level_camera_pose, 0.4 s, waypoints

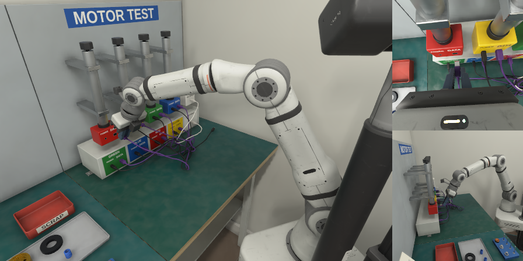R -264 435 743, -40 86 33, 63 0 77, 14. Base. Camera 616, 0 49 87, 100 0 0
R434609436460586533563500577014 B500500500

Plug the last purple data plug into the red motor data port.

R431610437460586533564500577000 B501500500
